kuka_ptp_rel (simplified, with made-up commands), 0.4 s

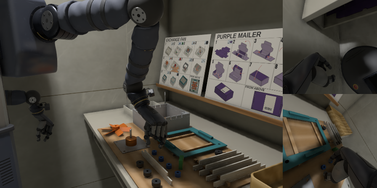R joints -4 95 -55 126 36 -78 148, 193 -511 848, -17 1 -98, -4 -100 -1, 21, tips 15 20 124, 16 69 125, 6 44 74, -10 40 66, -22 39 59. L joints -40 13 -28 125 -18 -74 33, 155 129 737, -40 4 -91, -92 -3 40, 10, tips 15 -29 125, 15 -64 125, 6 -44 74, -10 -40 66, -22 -39 60. Torso joints 770. Base. Camera -427 -875 1189, 81 54 -22, 55 -83 -3

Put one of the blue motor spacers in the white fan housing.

R: PTP_REL {A1 -0.31, A2 -1.80, A3 -0.20, A4 -1.55, A5 -1.05, A6 -0.02, A7 -0.19}
R: GRIP(10.7)
R: SET_thumb({thumb_x 0.0, thumb_y 3.1, thumb_z 0.1})
R: SET_index({index_x 0.1, index_y -2.1, index_z 0.2})
R: SET_ring({ring_x -0.5, ring_y -0.2, ring_z -0.4})
L: PTP_REL {A1 0.05, A2 -0.08, A3 -0.06, A4 0.00, A5 -0.09, A6 -0.10, A7 -0.01}
L: GRIP(10.1)
